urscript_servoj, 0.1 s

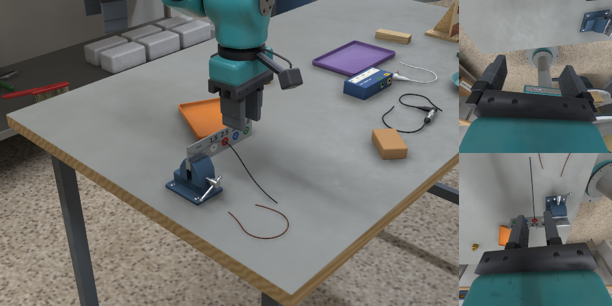R joints -23 57 72 -22 61 102, 731 -11 936, 0 0 -100, -92 -39 0, 30. L joints -12 27 101 -23 58 26, 604 227 1051, 0 0 -100, 0 -100 0, 94. Camera 331 -703 1352, 41 75 -52, 87 -48 -1
servoj([-0.3973, 0.9897, 1.2650, -0.3753, 1.0583, 1.7835]) # right
rq_move(174) # right
servoj([-0.2171, 0.4747, 1.7630, -0.4043, 1.0206, 0.4508]) # left
rq_move(0) # left

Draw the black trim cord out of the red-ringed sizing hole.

servoj([-0.3944, 1.0087, 1.2755, -0.3811, 1.0216, 1.8805]) # right
